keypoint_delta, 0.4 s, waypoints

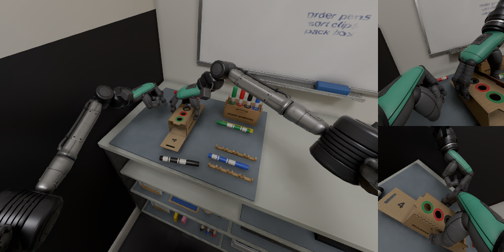R -12 401 479, -5 100 2, -92 -6 38, 68, tips 15 8 124, 24 91 125, 6 91 125, -10 43 56, -22 42 51. L -96 388 528, 61 78 14, -36 44 -82, 0, tips 21 -44 80, 18 -48 125, 6 -43 75, -10 -40 66, -23 -39 59. Base. Head -2 36. Camera 490, 0 69 72, 100 0 0

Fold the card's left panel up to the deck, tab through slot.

R515496493465500482539500530t501521499i499489500m500487499r500500500l500500500 L500499500t501500500i500499500m500500500r500500500l500500500 B500500500
